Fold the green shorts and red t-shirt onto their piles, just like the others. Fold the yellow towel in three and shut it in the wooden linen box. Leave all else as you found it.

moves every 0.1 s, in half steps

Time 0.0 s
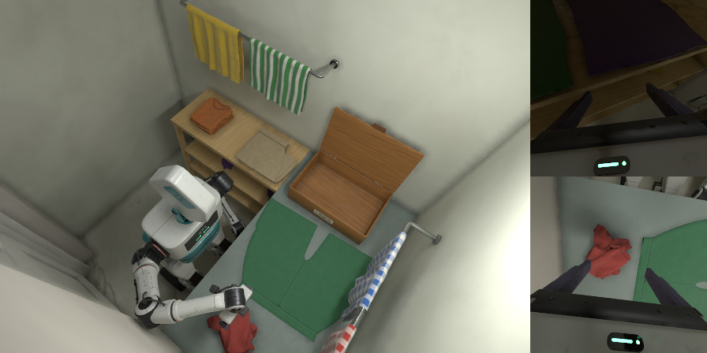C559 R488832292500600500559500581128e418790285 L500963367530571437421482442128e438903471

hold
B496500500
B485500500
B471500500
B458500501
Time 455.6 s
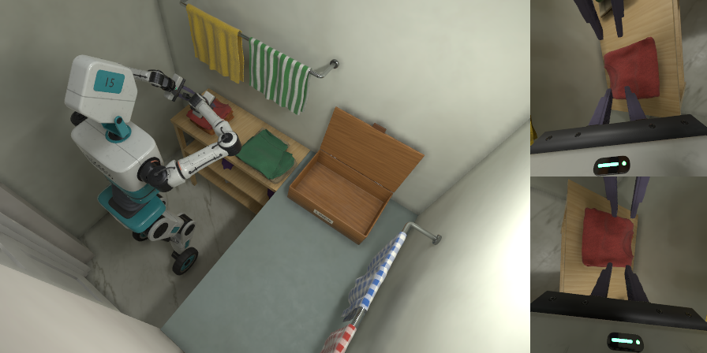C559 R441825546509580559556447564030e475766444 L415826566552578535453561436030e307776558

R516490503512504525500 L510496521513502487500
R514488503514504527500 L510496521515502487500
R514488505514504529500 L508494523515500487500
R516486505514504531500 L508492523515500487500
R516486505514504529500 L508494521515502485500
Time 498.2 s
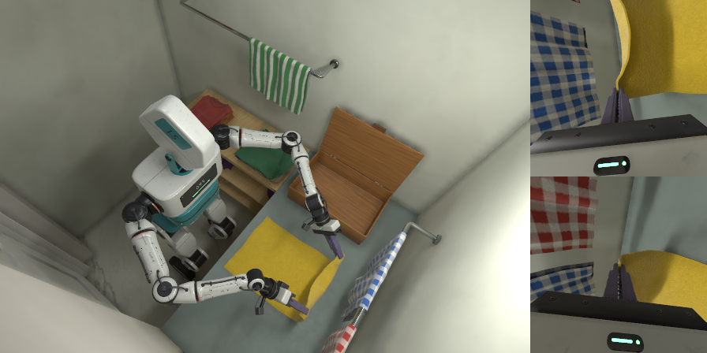C559 R555827292574560471450579536003e430784300 L594827345547560436450578537003e541782461

hold
L500500500
R500502500 L500500500
R498504502 L500504502500500502500
R496508504 L498510504
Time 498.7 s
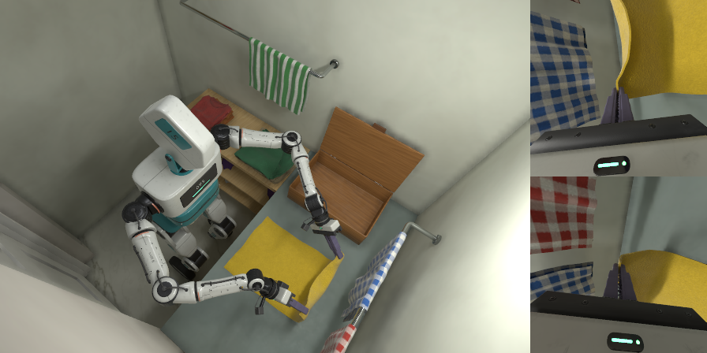C559 R554827293574560471450579536003e430784300 L594827346547560435450579536003e541782461

R494516505502500500500 L495516508500502502500
R491524507504500502500 L491522511
R487528511504500502500 L489528515500502502500
R483532515504500502500 L485534517502504504500
R481534514504500502500 L482536519502504506500
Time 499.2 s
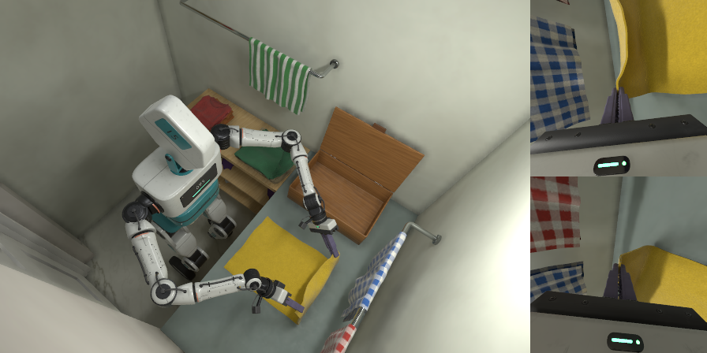C559 R551835295573563473449576539003e428787299 L591835349544562435449577538003e541785465

R479534516504498504500 L478536518502502506500
R477534516504498504500 L478536520502502506500
R474534518505500506500 L476532520503502506500e499504518
R474532520505500506500 L474532522505500508500e499500516
R472530520505500506500 L474532522505500508500e499504516
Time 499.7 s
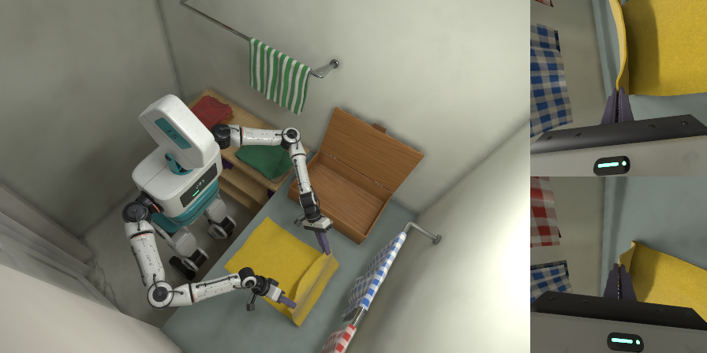C559 R544844300570567477445572541003e425790298 L584844355539566436444573541003e540787470

R470532520505498506500 L474532520505502506500e499504516
R472530520505498506500 L474530520505502506500
R472530520505500506500e486502495 L472528520505500508500
R472530520505500506500e486502495 L472530522505500508500
R472528520505500506500e490506497 L472530522503500506500
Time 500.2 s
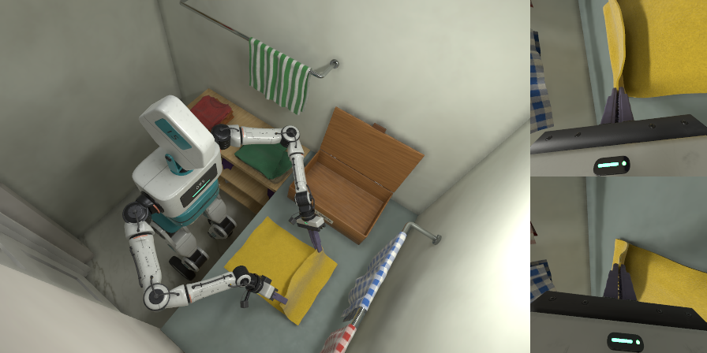C559 R537851305567572480441567544003e421792296 L578851360535571438441568544003e540789474

R472530520505500506500e488510497 L474530522503502506500
R474530520505500506500e488510497 L472530520503502506500
R472532520505500506500e490508497 L472532520503500508500
R472530520503500506500 L474530520505500506500
R472530520503500506500 L474530520505502506500
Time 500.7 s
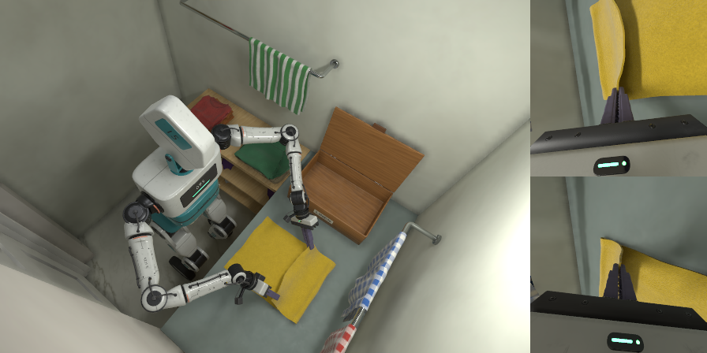C559 R529860311562576484437562547003e418794295 L569860366530575441437562547003e539791478

R474530520503500506500 L474530520503500506500
R476528518504500504500 L474528520503500506500
R481522514504500504500 L479522516
R485518513 L483518511502502504500
R489512509502498502500 L491512507502500504500
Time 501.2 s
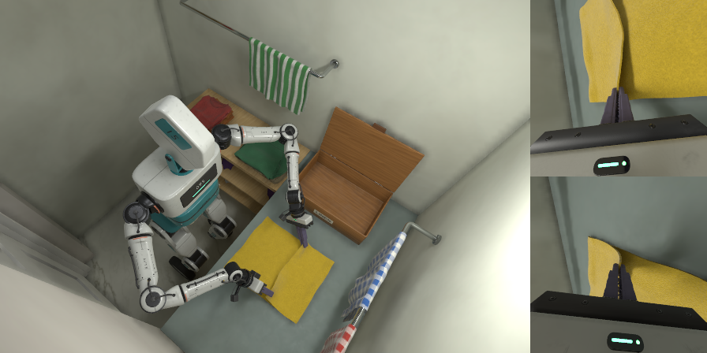C559 R523867315559579486435558549003e416797295 L564867370526577442435558548003e538793481

R494506503 L496506506
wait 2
R500500500
hold
L500502500
R498502502 L498502502
R496506504502500502500 L496504504502500502500
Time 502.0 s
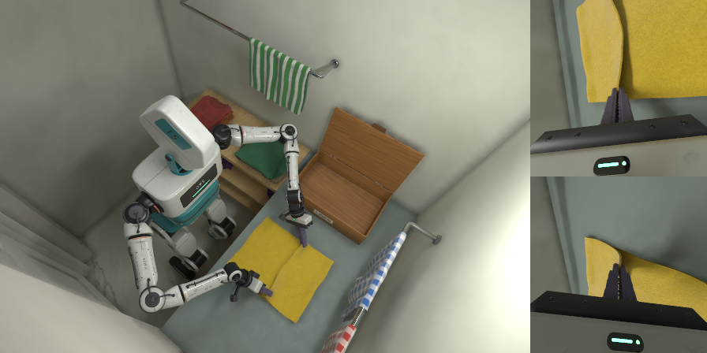C559 R523867316559579486434558549003e415797295 L563868371526577442434558548003e538794481

R492510505 L491508507504500502500
R490510505502500504500 L489510509504500502500
R487512507502500504500 L489512509504500504500
R489510507502500502500 L491512507
R492508503502500502500 L494508505502500502500
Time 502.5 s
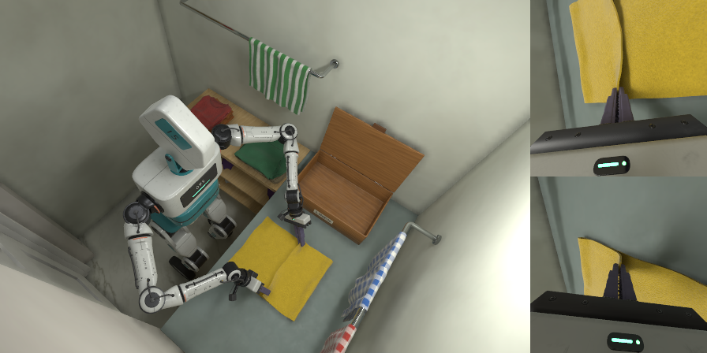C559 R520870317557581488433555549003e415798295 L561870373524579444433555550003e538794482

R496504502 L496504504
hold
hold
hold
R500500500500500500519 L500500500500500500519
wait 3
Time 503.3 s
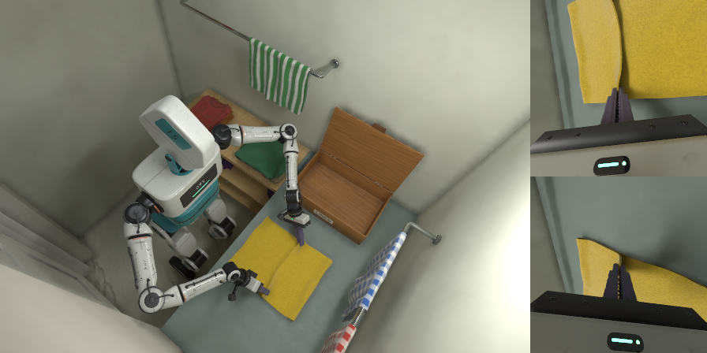C559 R519871317557581488432554550005e414798295 L560871373524580444433555550003e538794482

hold
hold
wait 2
R496500502 L496498502
R492498505500502502500 L492498505502500502500
R485496511500504506500 L485496513504498502500
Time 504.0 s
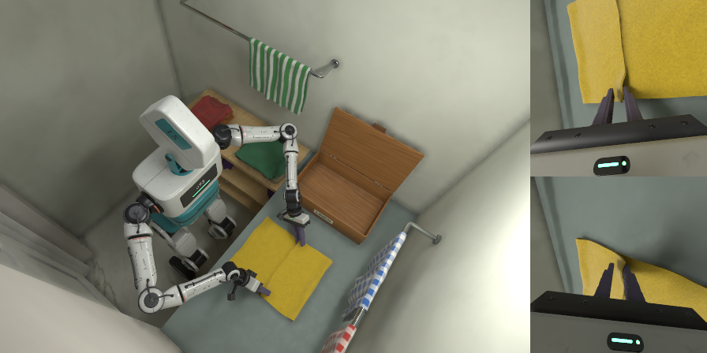C559 R518870318556582488432554550022e414798295 L560870374523580445432554550022e538794483

R479492516499504508500 L478494518506498502503
R470490524499504512500 L470490522510498505500
R466488527499504514507 L466486525512498505507
R466484529501504514500e514478501 L462482527514496505500e502478502
R467480531503504516512 L462480527516496505505
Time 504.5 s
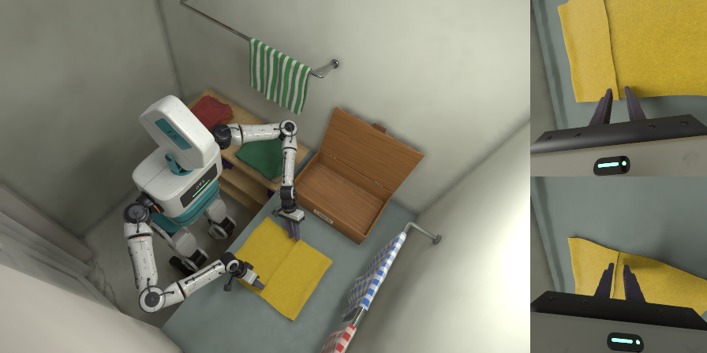C559 R510867324547587485429547553022e416795295 L551867380522585453429547552029e538790485

R467478531503502516500 L462480525515496507500
R467478533503502514505 L462478523515496507505
R467478533503502514500 L462478525516498505500
R465482533503502516505 L460480527516498505505
R463486531503504516500 L460486529515496507500
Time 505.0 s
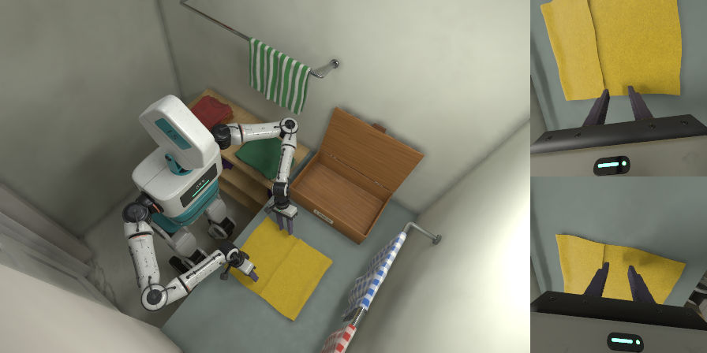C559 R501861333533593486424535555044e420790296 L540861387518592466425535556044e538786483

R461492533503504516500 L460492529515496507500
R459498531505502514500 L459498531516498505500
R459502531505500512500 L459504531514498505500
R458508529505500512500 L459508531513498507500e502492494
R457510531505500512500e506496502 L459510533513498507500
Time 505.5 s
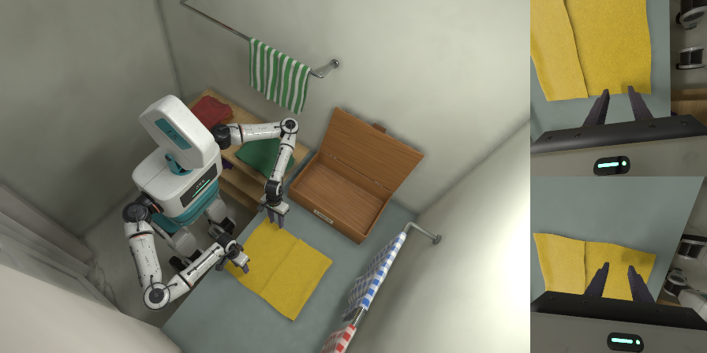C559 R489861342521597490422523557044e422790296 L529861396513597479422523558044e539784482

R458512529505502512500 L461510533514500505500
R458514529505500510500 L459514531514500505500
R460518527505500510500 L462518529512498505500
R462518523503500510500 L464520527512498505500
R466518519503500510500 L472518524510500505500
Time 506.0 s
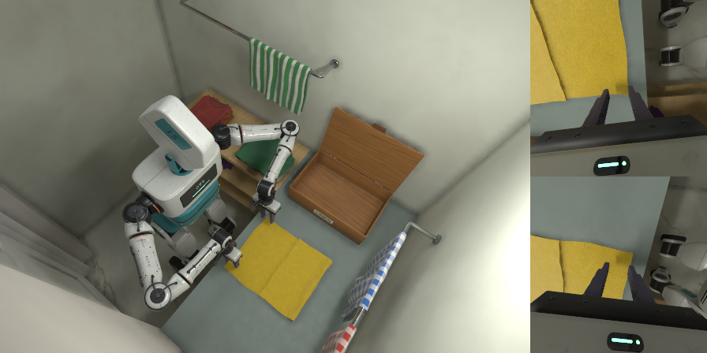C559 R478865349511599493420513559044e422791297 L518865404509599491420513559044e539785479

R473516516503500508500 L476514518508500505500
R483510511 L485510513
R492506505502500502500 L491506507
R496504502 L496504504502500500500
hold
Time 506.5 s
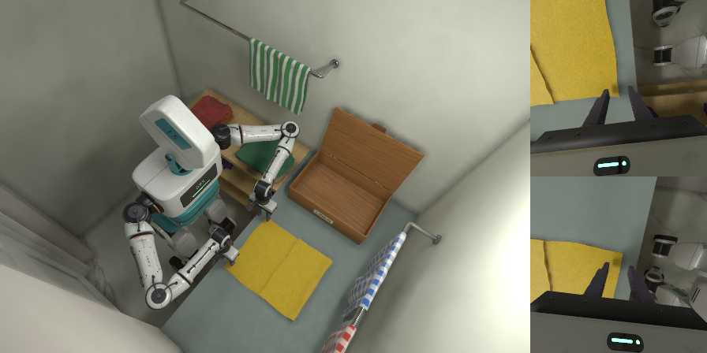C559 R474868352507600495420508559044e422793297 L515868407507600495420509559044e539786478

hold
hold
R500502500 L500502500
R500504500 L500504498
R498510500 L500508498498500500500
R498514500498500498500 L502514498
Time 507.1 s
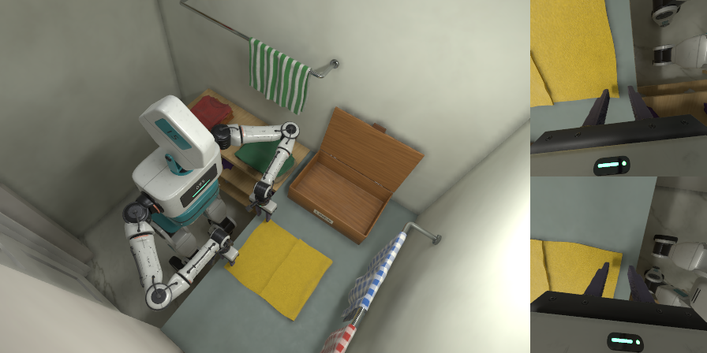C559 R473869351507600495420508559044e422793297 L514869407507600495420509559044e539787478

R496516500 L502518498
R496518502 L500520498498500498500
R496518502 L500518498
R496516500498500498500 L500516498
R498510500 L502510498
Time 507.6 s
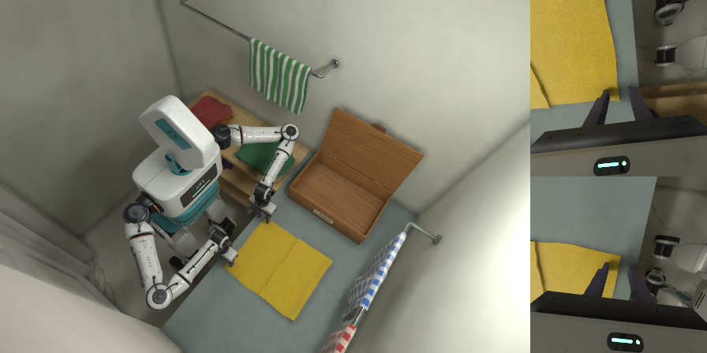C559 R472874352508599494420510559044e421796297 L515874406508599493420510559044e539790478

R500506500 L500506500
hold
hold
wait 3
R500502500 L500502498
R500504500 L500506498
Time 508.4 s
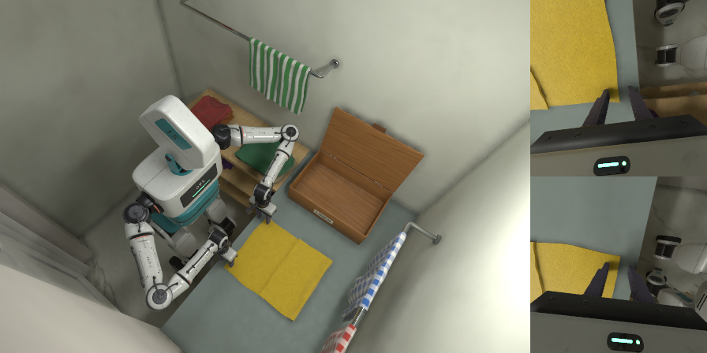C559 R472875352509599494420511559044e421797297 L515875406508599493420510559044e539790477

R500506500 L500506500
R500506500 L502506500
R500506500 L502506500
R500506500 L500506500
R500506500 L500508500
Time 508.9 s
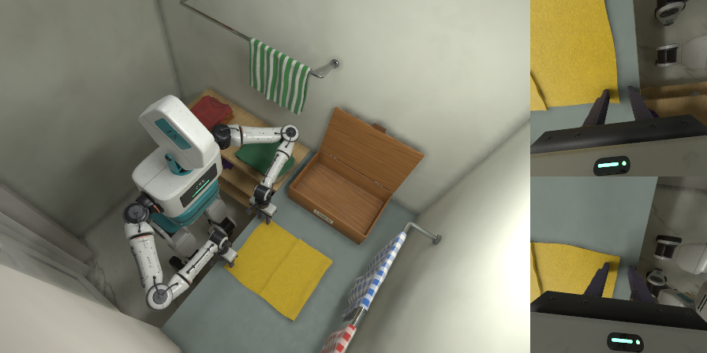C559 R472876352509599494420511559044e421797297 L515876406508599494420510559044e539791477

R500506498500500500496 L500508500500498500496
R502506498 L502506498
R502506496500500500493 L502506496498500500493
R504506496 L504506496
R506504495498502500496 L506504495498500500496
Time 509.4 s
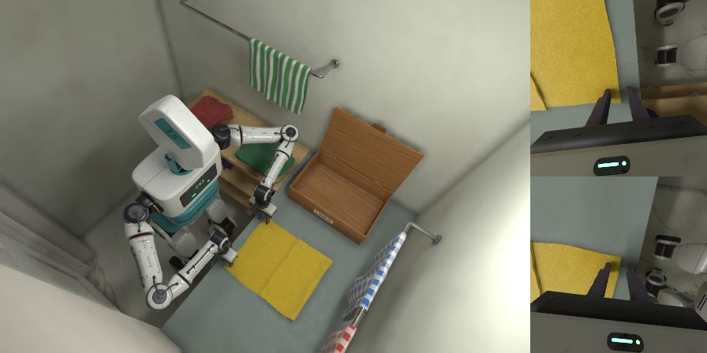C559 R473876351508599494420510559033e421797297 L515876406508600494420510559034e539791477

hold
R506504495500500498496 L509504493498500498496
R509504493500500498500 L509504493
R506504495500500500497 L506504495498500498496
L509504493
